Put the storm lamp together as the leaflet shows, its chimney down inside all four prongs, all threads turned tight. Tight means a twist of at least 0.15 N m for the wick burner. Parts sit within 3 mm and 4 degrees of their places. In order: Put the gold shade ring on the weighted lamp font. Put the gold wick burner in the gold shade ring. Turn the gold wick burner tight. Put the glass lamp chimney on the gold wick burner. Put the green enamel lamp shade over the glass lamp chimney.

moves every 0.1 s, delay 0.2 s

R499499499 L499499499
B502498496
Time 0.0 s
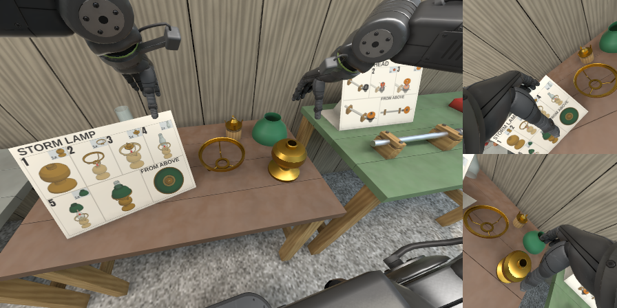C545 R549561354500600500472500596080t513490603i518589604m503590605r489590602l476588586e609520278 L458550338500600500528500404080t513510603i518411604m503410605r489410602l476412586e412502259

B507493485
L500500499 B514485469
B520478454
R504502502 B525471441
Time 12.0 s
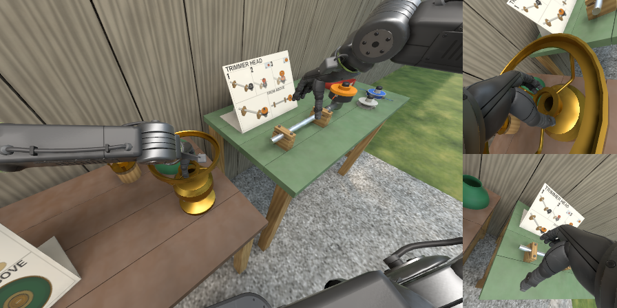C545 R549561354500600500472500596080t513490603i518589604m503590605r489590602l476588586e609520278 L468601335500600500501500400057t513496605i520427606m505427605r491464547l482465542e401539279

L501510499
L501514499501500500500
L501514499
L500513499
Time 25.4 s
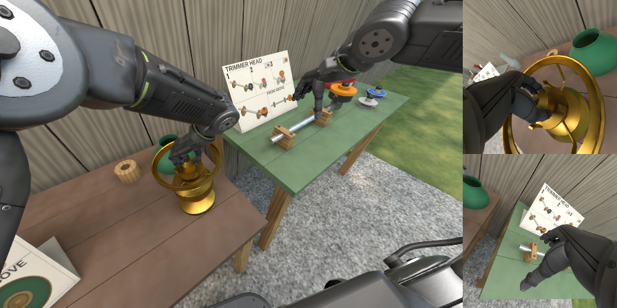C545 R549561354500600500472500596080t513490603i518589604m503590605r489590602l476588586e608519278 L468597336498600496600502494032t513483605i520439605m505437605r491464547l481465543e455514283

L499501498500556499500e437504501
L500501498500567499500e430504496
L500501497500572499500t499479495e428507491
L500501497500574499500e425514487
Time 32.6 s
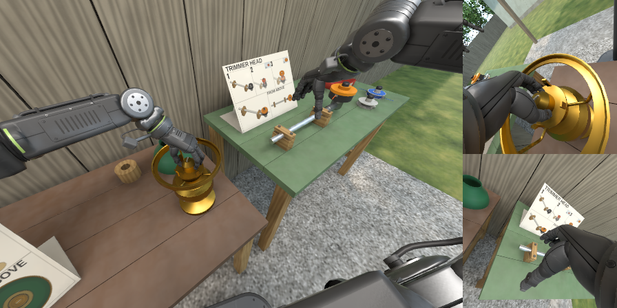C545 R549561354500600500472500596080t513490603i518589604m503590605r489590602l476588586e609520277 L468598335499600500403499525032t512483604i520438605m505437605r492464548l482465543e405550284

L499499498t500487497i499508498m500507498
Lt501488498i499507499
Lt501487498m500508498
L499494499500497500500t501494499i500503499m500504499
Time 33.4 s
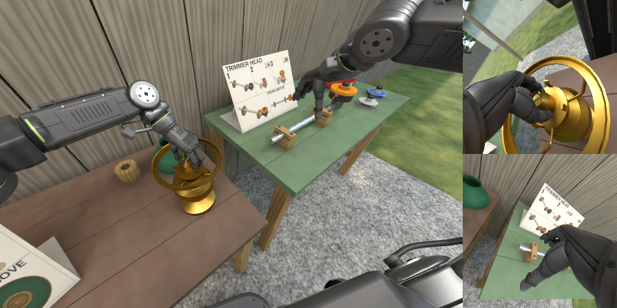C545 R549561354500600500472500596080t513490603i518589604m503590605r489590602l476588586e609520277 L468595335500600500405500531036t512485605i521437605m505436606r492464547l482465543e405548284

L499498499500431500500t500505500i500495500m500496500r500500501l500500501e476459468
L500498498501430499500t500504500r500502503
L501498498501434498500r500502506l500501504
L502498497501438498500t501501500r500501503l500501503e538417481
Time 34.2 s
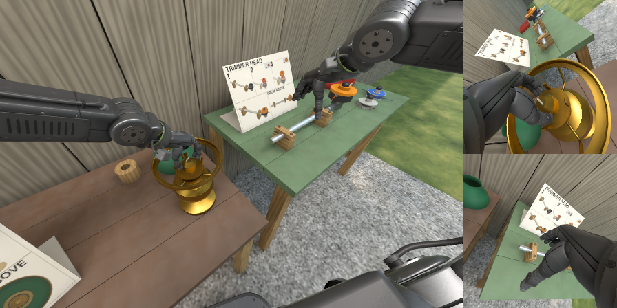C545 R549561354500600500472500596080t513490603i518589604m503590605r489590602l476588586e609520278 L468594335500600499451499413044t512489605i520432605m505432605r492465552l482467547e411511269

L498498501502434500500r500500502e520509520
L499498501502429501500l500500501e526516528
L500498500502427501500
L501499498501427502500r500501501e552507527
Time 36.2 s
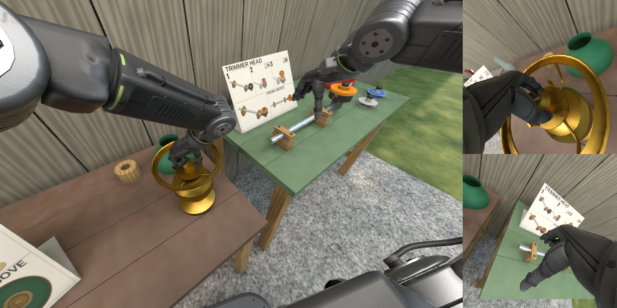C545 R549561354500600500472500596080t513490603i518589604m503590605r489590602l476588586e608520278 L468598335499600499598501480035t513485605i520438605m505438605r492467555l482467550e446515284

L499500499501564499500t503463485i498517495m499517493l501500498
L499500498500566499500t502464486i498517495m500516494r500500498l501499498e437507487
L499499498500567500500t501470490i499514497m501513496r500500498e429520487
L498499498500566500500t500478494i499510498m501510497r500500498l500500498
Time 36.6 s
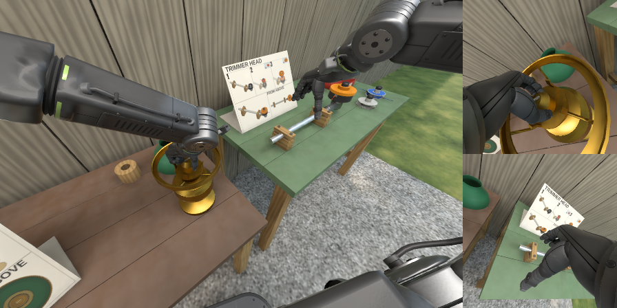C545 R549561354500600500472500596080t513490603i518589604m503590605r489590602l476588586e608520278 L468598336500600500565500424031t514483604i519439605m504440605r492467553l483467547e429514281

L498500498501567500500t499485496i499507498m501507498r500500498l500500498
L499500498501567499500t498489498i499505499m500505499r500500498e450517479
L499500498501567499500t497492498i500504499m500504499r500500498l500500498
L498499498501564499500t497494499i500504500m500504499r500499498l500499499
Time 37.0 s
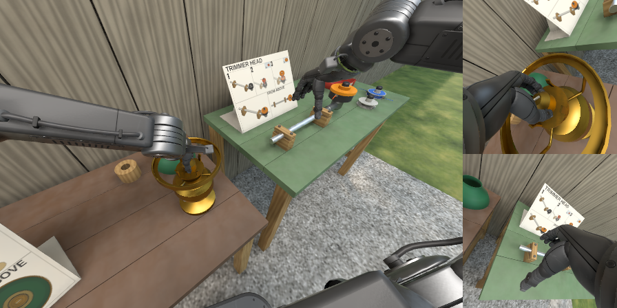C545 R549561354500600500472500596080t513490603i518589604m503590605r489590602l476588586e609520278 L468598335499600499496499400033t514484604i520438605m505439605r492467550l482467545e409521276

L499499499501561499500t498492499i499506500m501506499e467537494
L499499499501560499500t499486498i499509499m500509498
L498500499500562498500t501478494i498513497m500513496r499499500
L498500499500565498500t501479494i499511497m500512496r499499499l500499499
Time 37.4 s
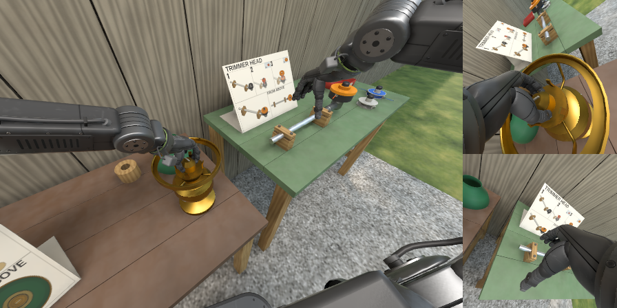C545 R549561354500600500472500596080t513490603i518589604m503590605r489590602l476588586e609520278 L468598335498600500432499426033t512484604i520438606m505438605r492466548l482466544e398530272

L498500499500567498500t500483496i499509498m500509498
L499499498499568498500t500486497i499508498m500508498r500499499e522538527
L499499498499567498500t499488497m500507498r500499499e535524532
L499499498499556498500t499489498i499507499e536509528
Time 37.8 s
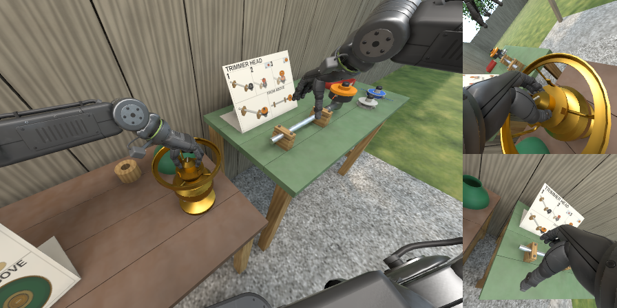C545 R549561354500600500472500596080t513490603i518589604m503590605r489590602l476588586e609520278 L468598335499600500401499490032t513483604i520438605m505438605r491465548l482465543e398548278

L500499498500536498500m500508498
L499499498500517499500t501485497i499509498m500509497
Lt501483496i499510498m500510497
Li499509498
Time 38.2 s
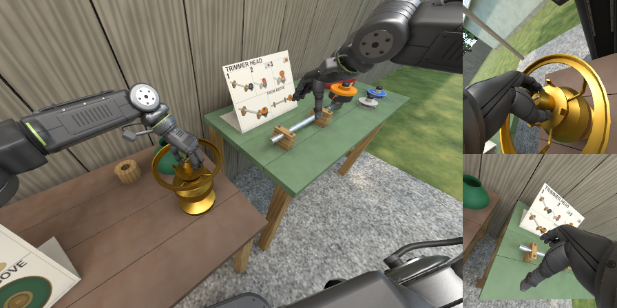C545 R549562354500600500472500596080t513490603i518589604m503590605r489590602l476588586e609520277 L468598335501600500407501538033t512484604i520439605m505438605r491464547l482465543e406551285

Lt502483496
L499498499t502488498i499506499m500507498
L499492498500495500500t500496500i500502500m500503500
L499485498500488500500t500501500i500499500m500499500
L499485499500470500500t500501500i500499500m500499500e481484484
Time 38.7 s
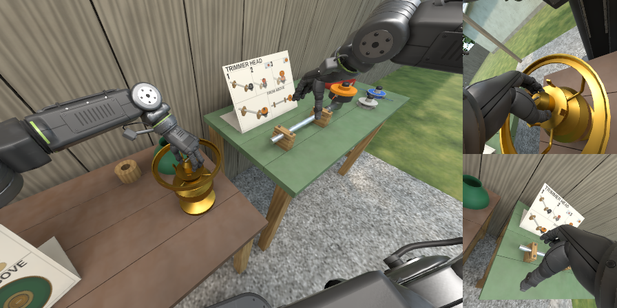C545 R549562354500600500472500596080t513490603i518589604m503590605r489590602l476588586e609520277 L468598335500600500408500538033t511484604i520438605m505438605r491464547l482465543e407551285

L499490499500453500500t500502500i500498500m500498500e473479476
L499496499500440500500t500503500i500498500m500498500e471472471
L499498499501434500500t500505500i500495500m500496500r500500501l500500501e478461470
L500498499501434499500t501504500r500500503l500502502
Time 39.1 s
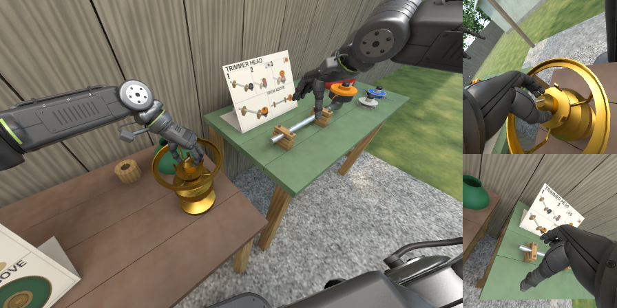C545 R549561354500600500472500596080t513490603i518589604m503590605r489590602l476588586e609520278 L468594335499600499400499496037t511486605i520436606m505436606r491464547l482465543e400544279

L501499498501435498500t501502500r500501503l501503503e513431478
L501499498501438498500r500502505l500502504
L500499497501442499500r500500503e545429489
L499499497501443500500r500499503l500500502e533461498
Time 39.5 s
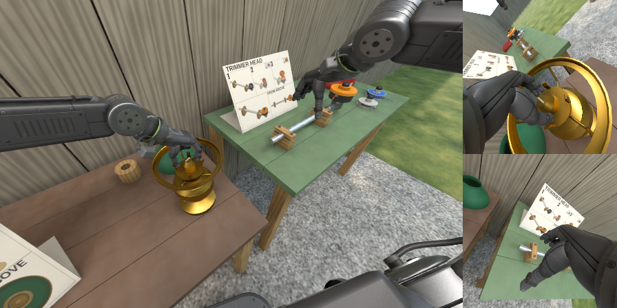C545 R549561354500600500472500596080t513490603i518589604m503590605r489590602l476588586e609520278 L468594335499600499429499430044t512489605i520432605m505433606r492465551l482467546e401524271

L499499498501440500500r500500502l501500501e522488508
L498498500502435500500r500500502l501500501
L498498501502432500500l501500501
L500498501502431501500r500500501l500500501e541502525
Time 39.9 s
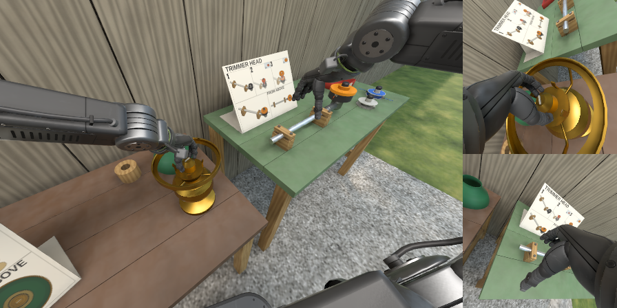C545 R549561354500600500472500596080t513490603i518589604m503590605r489590602l476588586e609520278 L468595335500600498487498401044t512489605i520432605m505433606r492465554l482467548e411515272

L501499499502432501500l500500501e550501524
L501499498501432502500r500501501l500500501e560496520
L499499498501432502500e564495517
L500499498500441502500
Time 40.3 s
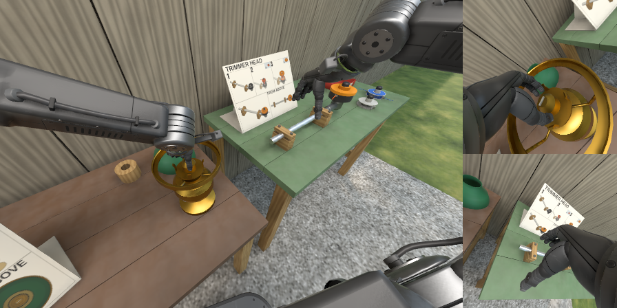C545 R549561354500600500472500596080t513490603i518589604m503590605r489590602l476588586e609520278 L468594335501600500559499420044t512489605i520432605m505433606r492465555l482468549e425514279

L500499498500461501500
hold
hold
hold
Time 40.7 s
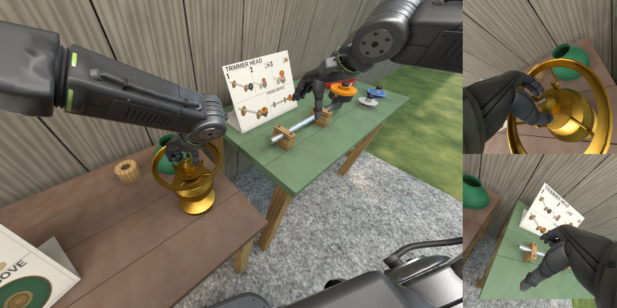C545 R549561354500600500472500596080t513490603i518589604m503590605r489590602l476588586e608519278 L467594335500600500592500460044t512489605i520432605m505433606r492466555l482468550e437514282

hold
L501507500500495500500t501498500i500503500m500503500e510503503
L501514500500492500500t501495500i500505500m500505500
L501514500500497500500i500505500m500505500
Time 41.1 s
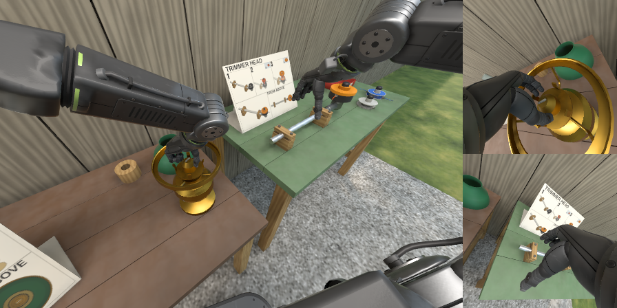C545 R549561354500600500472500596080t513490603i518589604m503590605r489590602l476588586e609520278 L468594335500600500592500462044t512489605i520433605m505433606r492466555l482468550e438514283

L500508499500509500500t500495500i500505500m500505500e493507504
L499502499501530500500t500499500i500501500m500501500
L498500499501549500500t501484496i499508498m500508497r500500499l500499499
L499500498500562500500t502468489i498516496m500515494r500500497l500500498e450498486
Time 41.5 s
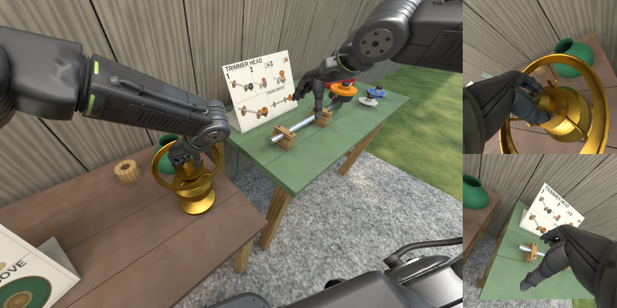C545 R549561354500600500472500596080t513490603i518589604m503590605r489590602l476588586e608519278 L468598335500600500590500456035t513486605i520438606m505438606r492466555l482468550e438516284

L500499498500567500500t503460483i498519494m499519492l501500498e433514487
L499499498500569500500t502463486i498517496m499517494l501500498
L498499498501569499500t501466487i498517495r500500498l501499498
L498499498501570499500t500472491i498514497m501514496r500500498
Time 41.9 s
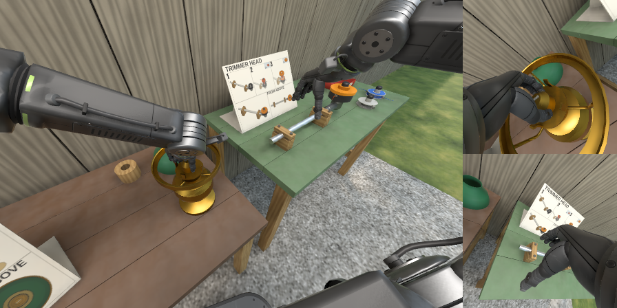C545 R549561354500600500472500596080t513490603i518589604m503590605r489590602l476588586e608520278 L468598335500600499539499408031t514483604i521439605m504439605r492466553l482467548e419518280

L498499498500569499500t499479494i498510498m501510497r500500498l500500498
L498499498500566499500t498485497i498508499m501508498r500500498l500500498
L498499498501562499500t498490498i499506499m501506498r500500498
L498499499501561498500t498493499i499505499m501506499r500500498l500500498
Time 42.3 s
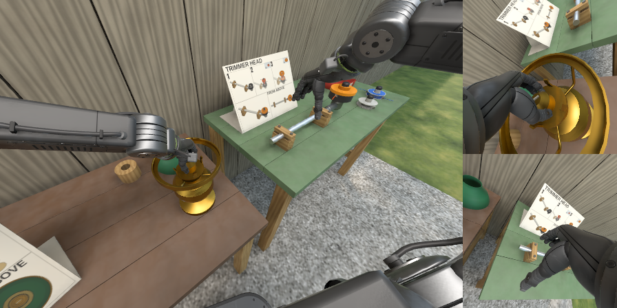C545 R549561354500600500472500596080t513490603i518589604m503590605r489590602l476588586e609520278 L468598335499600498464498407032t514483604i520438605m505438605r492466551l482467545e403524273

L498499499501561498500t498495499i499504499m500505499r500499498l500499499
L498499499500563498500r500499499
L498499499500566498500t499490498i499506499m500507498
L499499499500569498500t499484496i499510498m500510497r500499500e519545527
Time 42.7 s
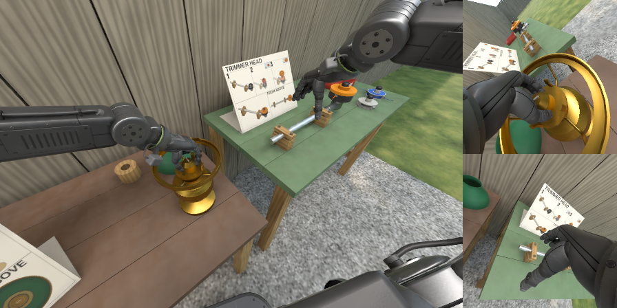C545 R549561354500600500472500596080t513490603i518589604m503590605r489590602l476588586e609520278 L468598335498600500413498450034t513484604i520438605m505437605r492465548l482466544e396539274

L499499499499570498500t500477494i499514497m500514496e533529531
L499499498499561498500t500476493m500515495r499499499l500499499e537513529
L500499498499540498500t500477494
Lt500479494i498512497m500513496
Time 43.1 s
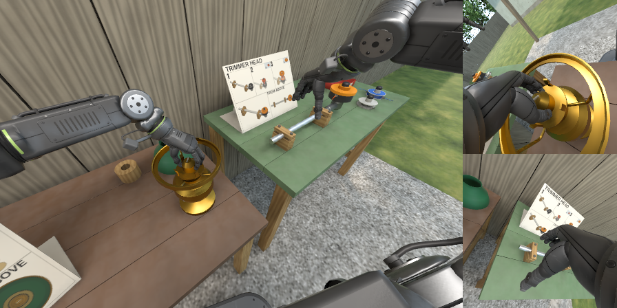C545 R549561354500600500472500596080t513490603i518589604m503590605r489590602l476588586e609520278 L468598335499600500403499523032t513483604i521438605m505437605r492465548l482465544e403550283

Lt501481495i498510498m500511497
L499499499500502500500t501485497i498508499m500509498r500499499
Lt501491498i499505499m500506498
Lt501492499i499504499m500506499
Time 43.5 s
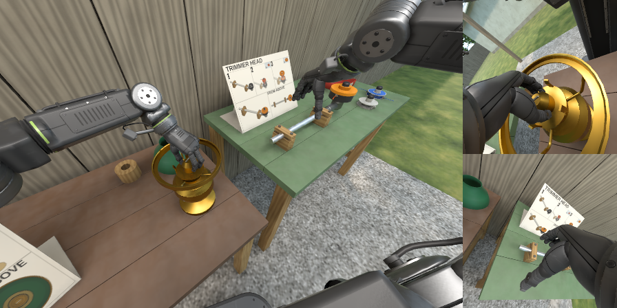C545 R549561354500600500472500596080t513490603i518589604m503590605r489590602l476588586e609520277 L468598335500600500408500539032t512483604i520439605m506438605r491464547l482465543e407551285

L500498499t500494499i499504499m500504499
L499492499500496500500t500497500i500501500m500502500
L499486499500489500500t500499500i500500501m500499500
L499485499500471500500t500501500i500499500m500499500e481483484
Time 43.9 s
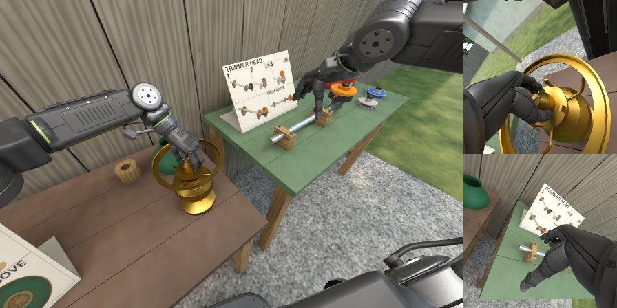C545 R549561354500600500472500596080t513490603i518589604m503590605r489590602l476588586e609520278 L468598335500600500408500539034t512485604i520438605m506437606r491463547l482465543e407550285

L499490498501452500500i500499500m500498500e471478475
L499495498501438500500t500503500i500498500m500498500e470470470
L499498498501432499500t500505500i500494500m500495500r500501501l500500501e478459469
L500498498501433498500m500497500r500500503l500502502
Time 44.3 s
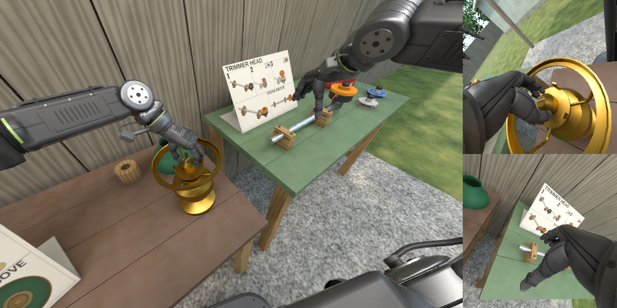C545 R549561354500600500472500596080t513490603i518589604m503590605r489590602l476588586e609520277 L468594335498600500400498496037t512486604i521436606m506435606r491463547l482465543e400544279

L501499498501435498500i499497499m500498499r500501504l501503503e516428478
L501498498501439498500t500501500r500503504l500501503
L500498498501443499500r500502505l500500502e552425488
L499499497500446499500r500500503l500500502e541453495
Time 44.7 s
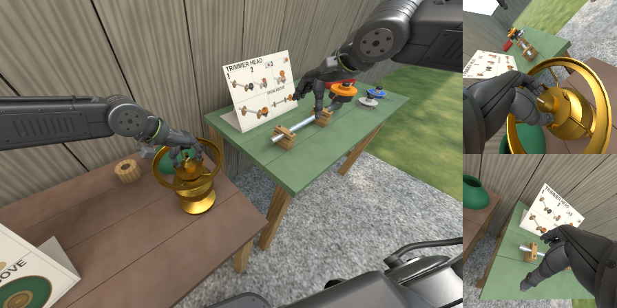C545 R549561354500600500472500596080t513490603i518589604m503590605r489590602l476588586e609520278 L469594335499600500429499430045t512490604i520432605m506432605r491465551l482467546e402523271

L498499498500443500500r500499503e522488507
L498499500501437500500r500500502e517504516
L498498501502432500500l500500501
L499498501503429501500l501500501e537508527
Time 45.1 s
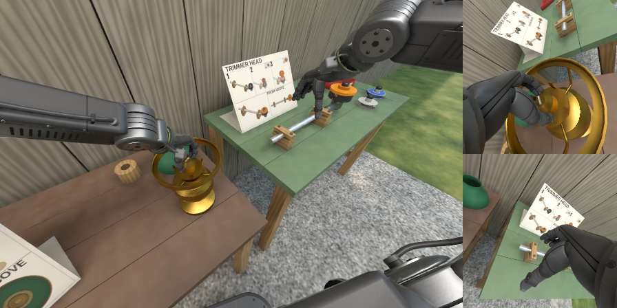C545 R549561354500600500472500596080t513490603i518589604m503590605r489590602l476588586e609520278 L468595335500600498485498401045t512490604i520432605m506432605r491466555l482467548e412513272

L500499499502429501500l501500501e549503526
L500499498501429502500l501500501e559499523
L500499498500429502500l500500502e566496518
L500499498500431502500e567498514
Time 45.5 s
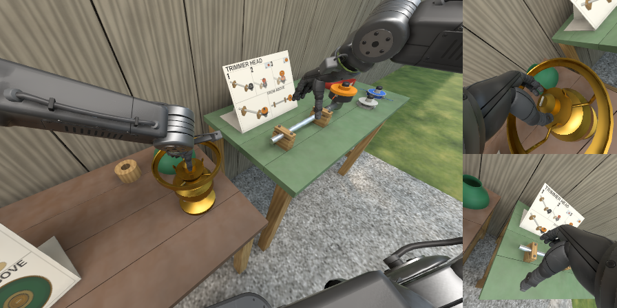C545 R549561354500600500472500596080t513490603i518589604m503590605r489590602l476588586e609520278 L468594335501600500559499420045t512490604i520432605m506432605r491466555l482467549e425514279

L501499498500449501500l500500501e551499508
L501499498501470501500
hold
hold
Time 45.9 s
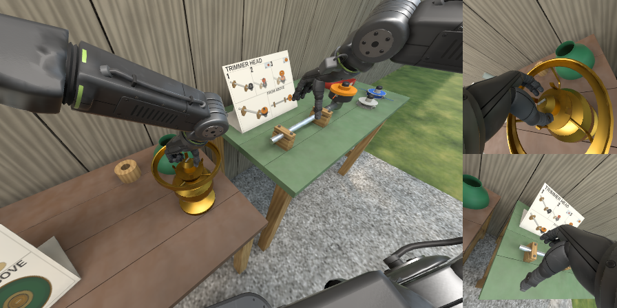C545 R549561354500600500472500596080t513490603i518589604m503590605r489590602l476588586e608519277 L468594335500600500595500470045t512490604i520432605m506432605r491466555l482467550e442513282

hold
hold
L500507500500496500500t500495500i500505500m500505500
L500514500500493500500e509510507
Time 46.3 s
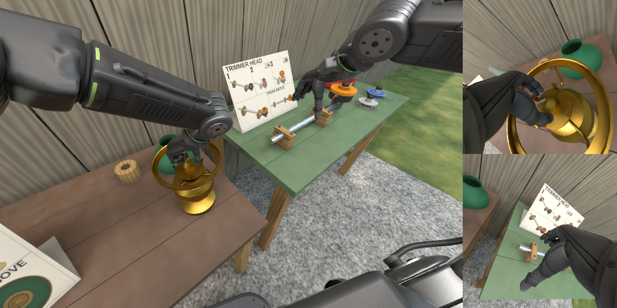C545 R549561354500600500472500596080t513490603i518589604m503590605r489590602l476588586e609519278 L468594335500600500596500473045t512490604i520432605m506432605r491466555l482467550e443513282

L500514500499497500500t500495500e504510507
L500508499500509500500t500496500i500504500m500504500e492507504
L499502499500530500500t501495500i500502500m500502500e472503500
L499500499500550500500t502479495i499509498m499509497r500500498l500500498
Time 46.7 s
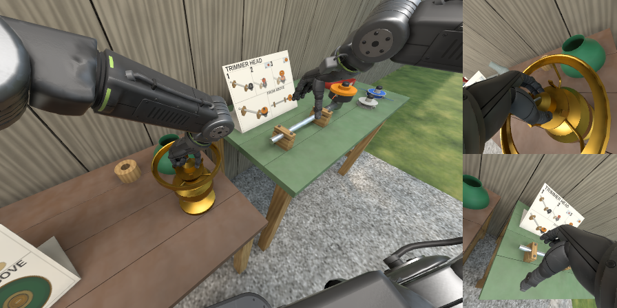C545 R549561354500600500472500596080t513490603i518589604m503590605r489590602l476588586e608519278 L468598335500600500597500475036t512486605i520437605m506437605r491466555l482467550e444515284

L499500499500564500500t503463486i498517496m499517494
L500500498500570499500t504459481i498519494m499518492r500500497l501500498e433509487
L499499498500572499500t503460483i499519495m500519493l501499498e425520485
L498499498500573499500t502465486i499518495m500517494r500500498
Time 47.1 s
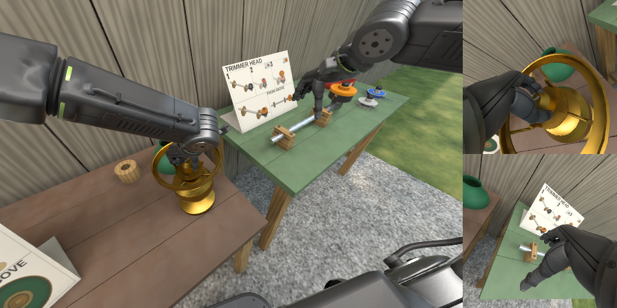C545 R549561354500600500472500596080t513490603i518589604m503590605r489590602l476588586e608520278 L468598336499600499565500424031t514483604i519439605m504439604r491466553l482467548e429515281

L498499498501573499500t500472491i499514497m500514496r500500498l500500498e437520478
L499500498501572499500t499479494i498510498m500510497r500500498l500500498
L499500498501568499500t498484496i499507499m500507498r500500498
L499499498501563499500t498489498i499506499m501506499r500500498l500500498
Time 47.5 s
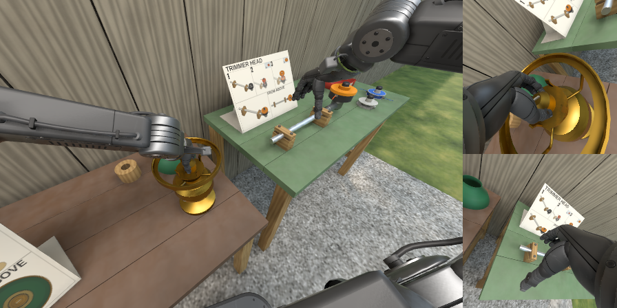C545 R549561354500600500472500596080t513490603i518589604m503590605r489590602l476588586e609520278 L468598335499600499489499401032t514483605i520438605m505438605r492466551l482467546e408521275

L498499499501560499500t498493498i500505499m501505499r500499498l500499498
L498499500501559498500t499495499i500504499m501505499
L498499499501561498500t500493499i500505500m500506499
L498499499500565498500t500486497i499507499m500508498r500499499
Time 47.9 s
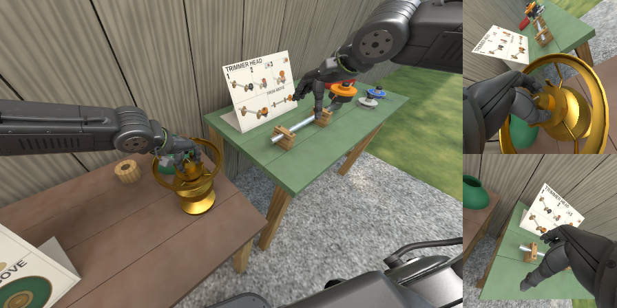C545 R549561354500600500472500596080t513490603i518589604m503590605r489590602l476588586e609520278 L468598335498600499428498431034t512484604i520438605m506437605r492466549l482466544e398531273

L499499499500569498500t501478495i498512498m499512497
L499500499499572498500t501476493i498514497m499514496e530539533
L500500498499568498500t500479494i498513497m499513496r500499499e539518532
L500499498499549498500t500481495i499512497m500512496
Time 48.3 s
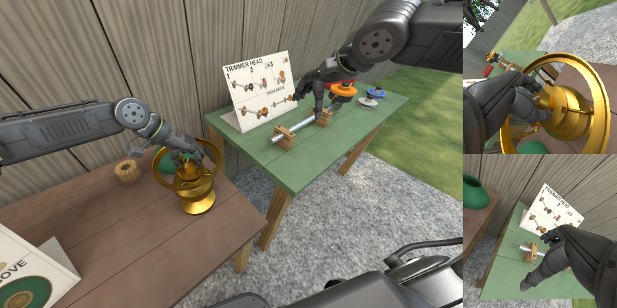C545 R549561354500600500472500596080t513490603i518589604m503590605r489590602l476588586e609520278 L468598335499600500400499497032t513482604i520438605m505437605r492465548l482465543e399549279

Lt500483496i499510498m500510497l500499499
Lt500484496i499509498
Lt500485497i499508499m500509498
Lt501486497i499507499m500508498
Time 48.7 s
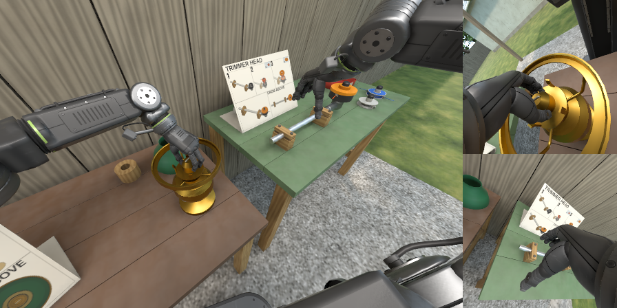C545 R549561354500600500472500596080t513490603i518589604m503590605r489590602l476588586e609519277 L468598335500600500408500539032t512483604i520439605m505438605r492464547l482465543e407550285

Lt501487497
L500495499500495500500t500494499i499503499m500504499
L500488499500487500500t500499500i500500499m500500499
L499485499501471500500t500501500i500499500m500499500e481484485
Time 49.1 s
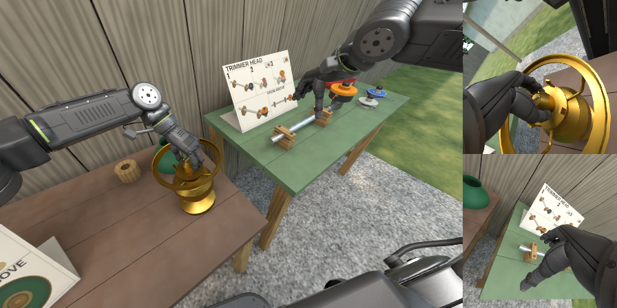C545 R549561354500600500472500596080t513490603i518589604m503590605r489590602l476588586e609520277 L468598335500600499408500538033t511484604i520439605m505438605r492464547l482465543e407550285

L499487499501453500500t500501500i500498500m500498500e473475476
L499493498501439500500t500502500i500498500m500497500e471468470
L499498498500432499500t500505500i500495500m500495500r500500501l500500501e479457469
L500499498501432498500t501504500l500501503
